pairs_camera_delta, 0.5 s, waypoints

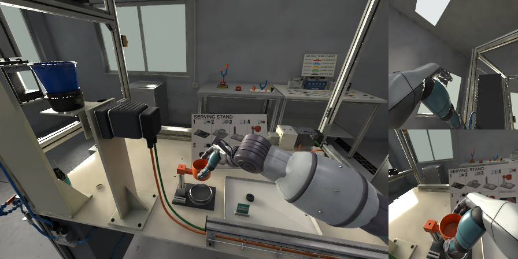R 35 150 644, -59 66 46, 20 -43 88, 69, tips 21 13 153, 30 103 155, 5 102 154. L -583 -227 73, -10 -21 97, 67 70 22, 119, tips 21 14 152, 30 -130 154, 6 -130 154. Base. Head 10 27. Camera 600, 0 -89 -45

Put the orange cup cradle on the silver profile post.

R: position x=-1 y=+3 z=+1 rotation rx=-0.8 ry=+0.5 rz=+0.2 grip=-15 thumb thumb_x=+2 thumb_y=+25 thumb_z=-3 index index_x=+0 index_y=-17 index_z=-2 middle middle_x=+0 middle_y=-8 middle_z=-1 | L: position x=+0 y=+0 z=+0 thumb thumb_x=+0 thumb_y=+0 thumb_z=+0 index index_x=+0 index_y=+0 index_z=+0 middle middle_x=+0 middle_y=+0 middle_z=+0 | base forward=+0 left=+0 turn_left=+0.0
